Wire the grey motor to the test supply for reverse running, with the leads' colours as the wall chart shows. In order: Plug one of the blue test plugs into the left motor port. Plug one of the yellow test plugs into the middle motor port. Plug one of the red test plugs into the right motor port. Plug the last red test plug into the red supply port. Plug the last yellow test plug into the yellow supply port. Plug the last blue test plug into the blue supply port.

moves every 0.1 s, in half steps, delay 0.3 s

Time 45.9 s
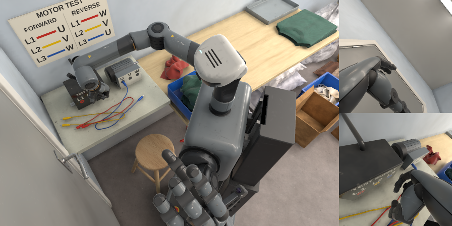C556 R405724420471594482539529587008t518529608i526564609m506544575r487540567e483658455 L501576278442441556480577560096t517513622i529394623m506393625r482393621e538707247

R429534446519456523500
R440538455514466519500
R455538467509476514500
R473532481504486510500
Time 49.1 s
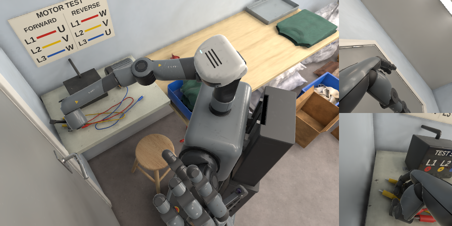C556 R372746399459590488486507599000t518533607i525556609m506544575r487540567e470672417 L501576278442441556480577560096t517513622i529394623m506393625r482393621e538707247

Rt501506497i500494495m500500497r500500497
Rt501510496i499491494
Rt501511496i499490494m500500497r500500497
R500500500m500500497r500500497
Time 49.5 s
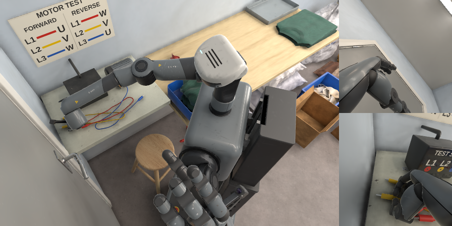C556 R372746399459590488486507599000t518534607i524553609m506544575r487541567e470672417 L501576278442441556480577560096t517513622i529394623m506393625r482393621e538707247

Rm500500497r500500497
Rm500500497r500500497
Rm500500497r500500497
Ri499491495m500500497
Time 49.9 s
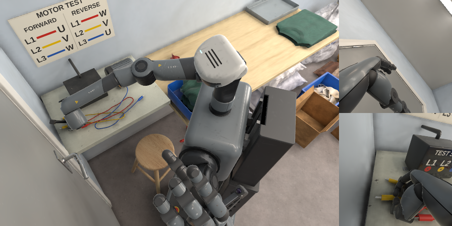C556 R372746399459590488486507599000t517536606i524551608m506544571r487541563e470672417 L501576278442441556480577560096t517513622i529394623m506393625r482393621e538707247

Rt502510496m500500497r500501497
R501498503m500500497
R505492504i499490494
R510482506t502509496i499492495m500501498r500501499
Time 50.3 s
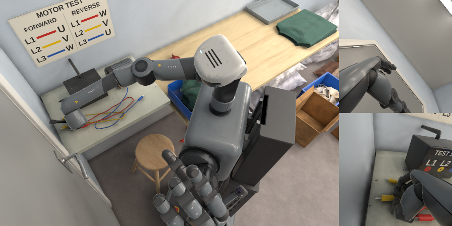C556 R372746399459590488486507599000t517536606i524551608m506544567r487541559e470672417 L501576278442441556480577560096t517513622i529394623m506393625r482393621e538707247

R522472511498504499500t502506498i499494497
R538464519495510496500t503504499i500495498r500501499
R558460527491520490500t503505498
R575460534486532486500t502504499m500500501r500500501
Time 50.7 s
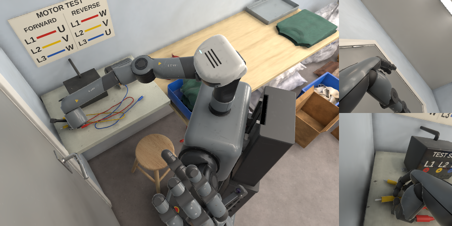C556 R373745400459590488486507599000t515536607i524551608m506544564r487542557e470671420 L501576278442441556480577560096t517513622i529394623m506393625r482393621e538707247

R585466540481540484500m500499503r500499503
R593472543475546481500t502505498m500499504r500499504
R598478545473550481500
R598482545472550483500t502506497m500500502
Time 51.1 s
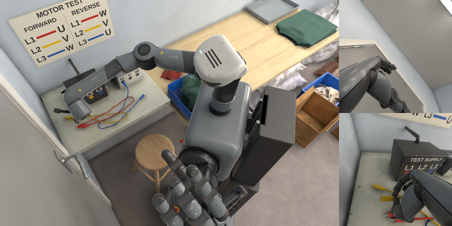C556 R385736405462592488501513599000t516536608i524550609m506545564r486543556e472663433 L501576278442441556480577560096t517513622i529394623m506393625r482393621e538707247

R598486545469550486500t502507497i499494496
R602488547468550489500
R602490547468550494500t502508496i499493495m500500499
R602492547467550496500
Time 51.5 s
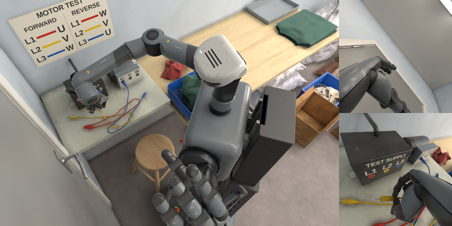C556 R406731414467593483537529588000t516536608i524550609m506544568r487542560e480661450 L501576279442441557480577560096t517513622i529394623m506393625r482393621e538707247

R603496545468550498500t503509496i500492495r500500499
R603498545470550501500
R600502546468548505500t503510496i499491494m500501498r500501498
R594504546471544508500
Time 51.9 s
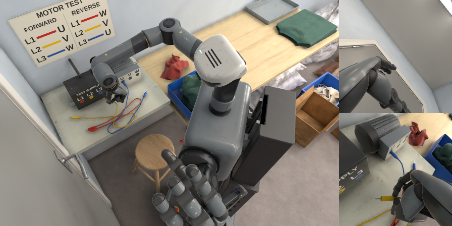C556 R429729423462589474566545559000t515536607i524550609m506544567r487542560e498661469 L501576279442441557480577560096t517513622i529394623m506393625r482393621e538707247

R583506540476538506500t503511495i499489493m500501498r500501498
R565508530483528504500t503510495i499491493m500500498
R543508521490516504500t503508497i500492495
R523506513495508502500t503504498i500495497
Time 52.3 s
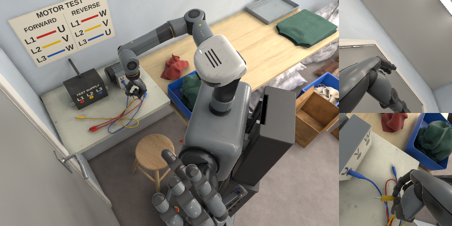C556 R450729433449581471579558522000t515537608i524550609m506545565r487542558e526659482 L501576279442441557480577560096t517513622i529394623m506393625r482393621e538707247

R510504506m500500501r500499501
Rm500500502
Rt502505498
hold
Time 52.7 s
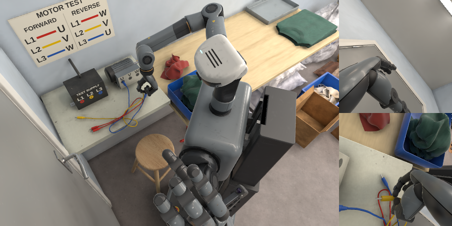C556 R460730437442576472578562505000t515537608i524550609m506545564r486543557e542654483 L501576278442441556480577560096t517513622i529394623m506393625r482393621e538707247

Rt502506497m500500499r500501499
R498500506
R493500512498500499500
R485504522
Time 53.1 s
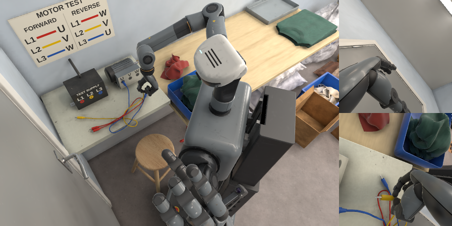C556 R461731437442576472579562505000t516536608i524550609m506545565r487542558e542654483 L501576279442441556480577560096t517513622i529394623m506393625r482393621e538707247

R476508533497500497500
R473512541495502496500
R470516544
R470516542498500499500
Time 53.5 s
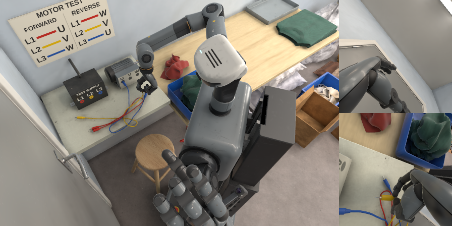C556 R459731440442576472579561504000t516536608i524550609m506545564r486543557e542655483 L501576278442441556480577560096t517513622i529394623m506393625r482393621e538707247

R474512537498500499500t502507497i499493496m500500499r500500499
R480508529t502506497i499494496
R486504520
R490502515
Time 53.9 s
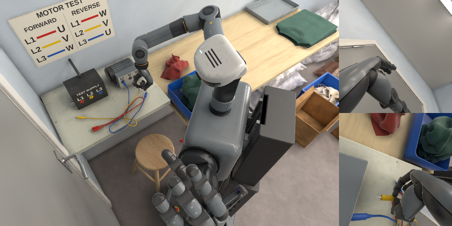C556 R453734449444577469580560502000t516536608i524550609m506545564r486543557e539658484 L501576279442441556480577560096t517513622i529394623m506393625r482393621e538707247

R490500513
R494500510
R495500507
R496500505
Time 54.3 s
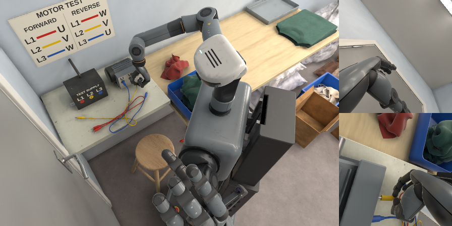C556 R450735454444577469580559501000t516536608i524550609m506545564r486543556e537659484 L501576279442441556480577560096t517513622i529394623m506393625r482393621e538707247

Rt502505498i499495497m500500501r500500501
Rm500500502r500499502
Rm500500503r500499503
hold
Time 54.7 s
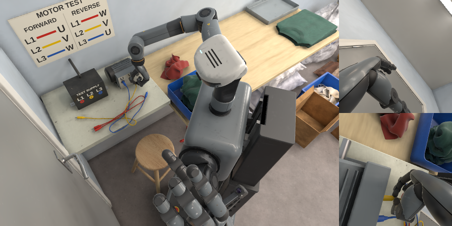C556 R449735456444577469580559502000t515536608i524550609m506545564r486543556e536660484 L501576278442441556480577560096t517513622i529394623m506393625r482393621e538707247

R497500507m500499503r500499502
R490500515r500499502
R485500522m500500502
R481498525r500500502
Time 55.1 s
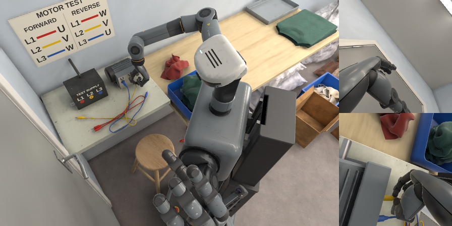C556 R448735456444577469580559502000t515536608i524550610m506545566r487542559e536660484 L501576278442441556480577560096t517513622i529394623m506393625r482393621e538707247

R483500528t504505498m500500501
R483502526t504506497i499493495
R483502526
Rt506507497i499491495m500500499r500500498
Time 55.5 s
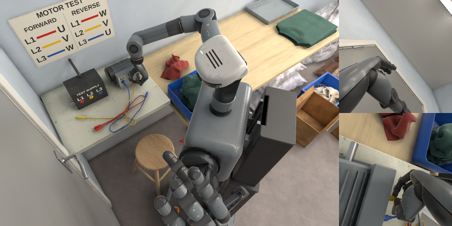C556 R447735458444577469581559502000t514537608i524551610m506544569r487541561e535661483 L501576278442441556480577560096t517513622i529394623m506393625r482393621e538707247

R493502512
R503502499500502500500t508508497i499490494m500500498
R507502492
R507502492t507510496i499490493m500500498r500501498
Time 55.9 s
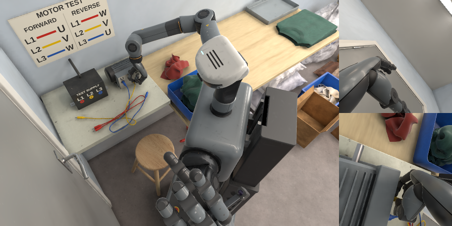C556 R446735460444577469581559502000t510537607i524552610m506544569r487541561e534661483 L502576278442441556480577560096t517513622i529394623m506393625r482393621e538707247

Rt506511495i499489492m500501498
R503500497
Rm500501498r500501499
Rt504512494i499489492r500501499
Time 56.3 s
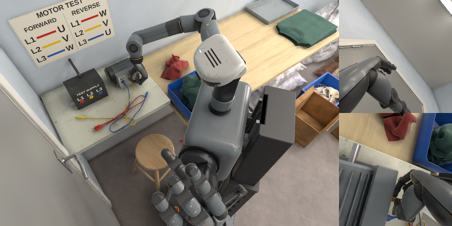C556 R446735459444577469580559501000t513536608i524551610m506544567r487541559e535660483 L501576279442441557480577560096t517513622i529394623m506393625r482393621e538707247

Ri499488491m500500498
Rt504510496i499492494m500499500
Rt503496502i501507501m500499504r500498503
R503500499t501481505i502525505m500499508r500497507
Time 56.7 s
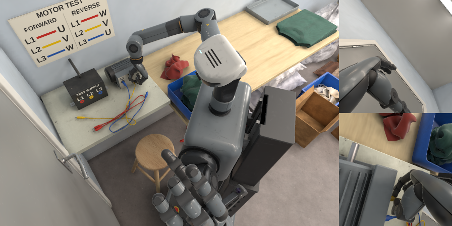C556 R447735459444577469581559501000t514536608i524550610m506545564r486543557e535661483 L501576279442441556480577560096t517513622i529394623m506393625r482393621e538707247

Rt501477505i503531505m500501507r500500507
Rt502478503i502524503m500500506r500500506
Rm500500504r500499503
Rt501495500r500499502
hold
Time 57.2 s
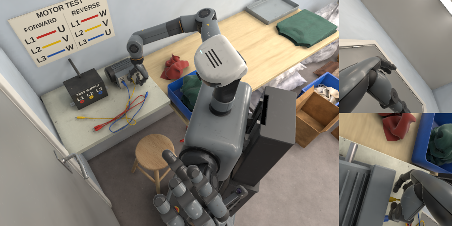C556 R447735458444577469581559501021t516521613i526572615m506544571r487541563e535660483 L501576278442441556480577560096t517513622i529394623m506393625r482393621e538707247

hold
R500498500
hold
hold
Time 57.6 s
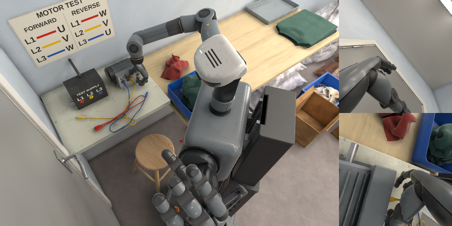C556 R447735458444577469581559501037t517510613i527583615m506544575r487540567e535660483 L501576278442441556480577560096t517513622i529394623m506393625r482393621e538707247

R504496501
R506494500
R512484496503498499500
R521468491504494500500
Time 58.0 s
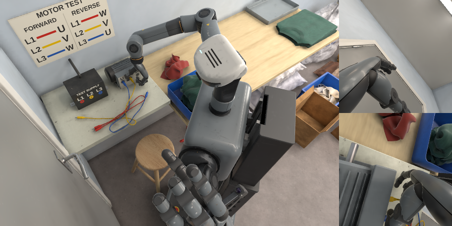C556 R447735458444577469581559501037t517510613i527583615m506544575r487540567e535660483 L501576279442441556480577560096t517513622i529394623m506393625r482393621e538707247

R519454475507488499500
R508448452512484498500e491476496
R488456428516478498500
R466468411520474499500
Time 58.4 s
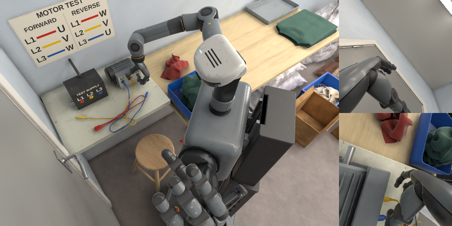C556 R450731458445578469581559504037t517510613i527583615m506544575r487540567e538658484 L501576279442441556480577560096t517513622i529394623m506393625r482393621e538707247

R451480401520474499500
R445490401520474499500
R443496400519472501500
R442498402520474504500
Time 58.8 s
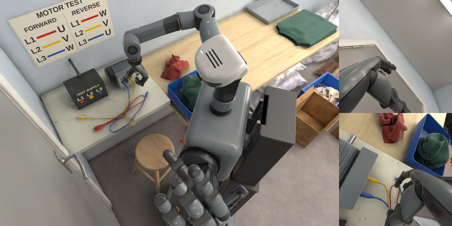C556 R448722443450582470579557523037t517510613i527583615m506544575r487540567e529656482 L501576278442441556480577560096t517513622i529394623m506393625r482393621e539707247

R442502404520474504500
R441508405519474506500
R441512405517474507500
R441518410517474507500
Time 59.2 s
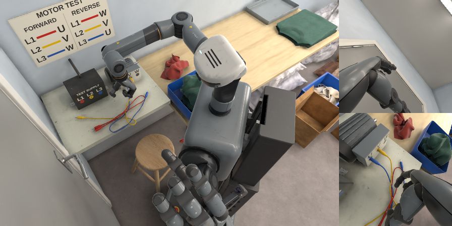C556 R435721422456586474572551547037t517510613i527583615m506544575r487540567e505660474 L501576279442441556480577560096t517513622i529394623m506393625r482393621e539707247

R448522419515478506500
R459524436510484506500
R470520456507490505500
R484516476503494503500
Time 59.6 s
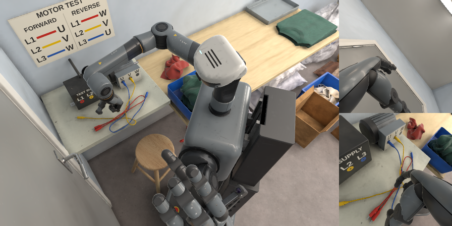C556 R421723402458588477559546567037t517510613i527583615m506544575r487540567e485661457 L501576279442441556480577560096t517513622i529394623m506393625r482393621e539707247

R493510491
hold
hold
hold
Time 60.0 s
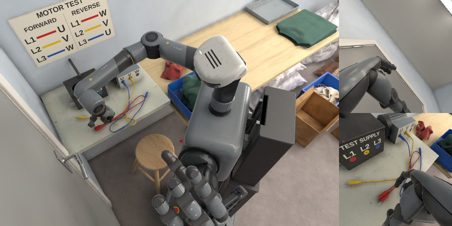C556 R414728392458588479552542574037t517510613i527583615m506544575r487540567e477663445 L501576278442441556480577560096t517513622i529394623m506393625r482393621e539707247

hold
R499502497t499496506i500505507
R496502494t499490510i500508510
R492504493t500485509i501513508
R491504490t501484503i501512504
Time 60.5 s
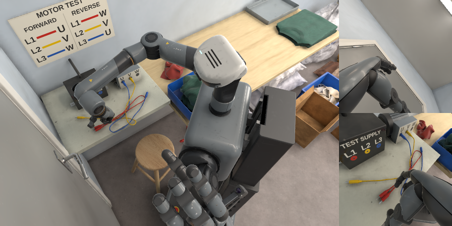C556 R414728392457588479551543574037t517510613i527583615m506544575r487540567e477663445 L501576278442441556480577560096t517513622i529394623m506393625r482393621e539707247

R489506489t501488499i501511500
R490506487i501507499
R489506489t500497499
R489506489
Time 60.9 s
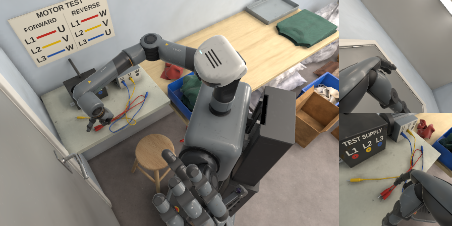C556 R412729390457588479552543574064t517492623i528600625m506544575r487540567e476664442 L501576279442441556480577560096t517513622i529394623m506393625r482393621e539707247

R491506490
R493504491
R494502493
R496502494
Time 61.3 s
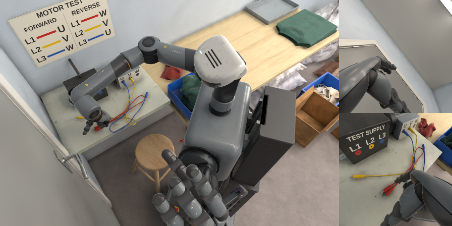C556 R410731388457588479552543574071t517487622i529605624m506544575r487540567e475665439 L501576278442441556480577560096t517513622i529394623m506393625r482393621e539707247

R497502497
R496502499
R498500499
hold
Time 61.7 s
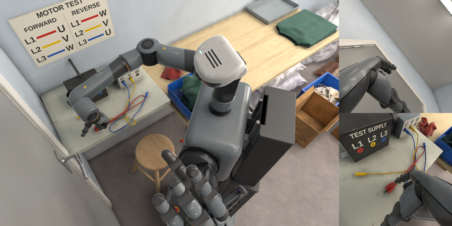C556 R409731386457588479552543574071t517487622i529605624m506544575r487540567e474665438 L501576278442441556480577560096t517513622i529394623m506393625r482393621e539707247

hold
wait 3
R500504500
R498510499
R494514498
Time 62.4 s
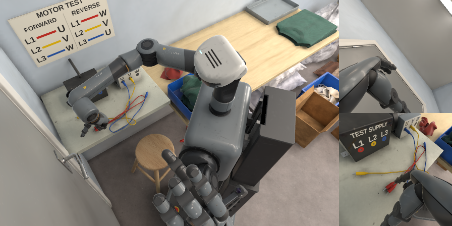C556 R408731386457588479552543574071t517487622i529605624m506544575r487540567e474665437 L501576278442441556480577560096t517513622i529394623m506393625r482393621e539707247

R491514494
R488512491
R487510490
R487508490
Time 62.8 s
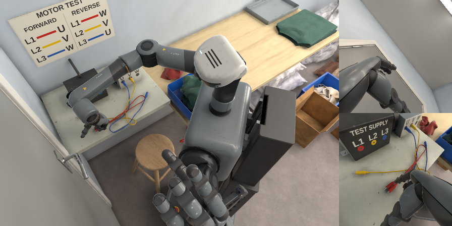C556 R408733386457588479552543574071t517487622i529605624m506544575r487540567e473666437 L501576279442441556480577560096t517513622i529394623m506393625r482393621e539707247

R487508490
R490510487
R493508484
R502502484
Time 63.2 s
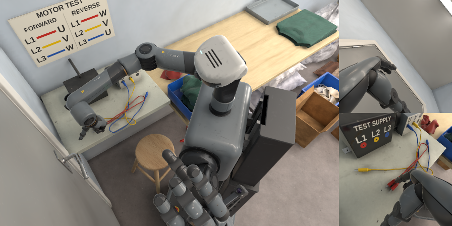C556 R405735384458588479552542574071t517487622i529606623m506544575r487540567e472667433 L501576278442441556480577560096t517513622i529394623m506393625r482393621e539707247

R508496486
R508488490
R501480498
R483470515
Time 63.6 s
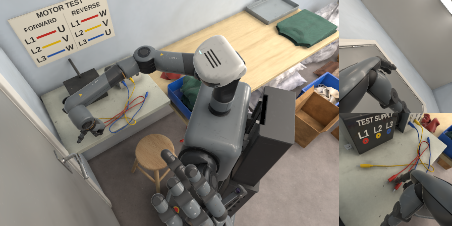C556 R404737381458588479552543574071t517487622i529605624m506544575r487540567e471668430 L501576278442441556480577560096t517513622i529394623m506393625r482393621e539707247

R466466532
R449472547
R439480555
R436494558
